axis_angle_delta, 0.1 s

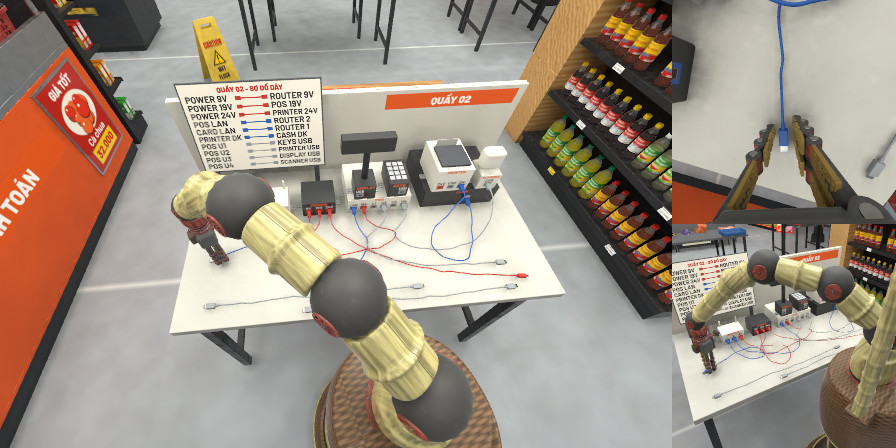R 671 364 823, 0 0 -100, -99 -14 0, 28. Base. Camera 48 171 1733, 54 -22 -82, -36 -93 1

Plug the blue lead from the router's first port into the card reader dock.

position: 0.0 -0.1 -0.1; rotation: -0.11 0.11 -0.99 0.5; gripper: 0.0
base: 0.0 0.0 0.0
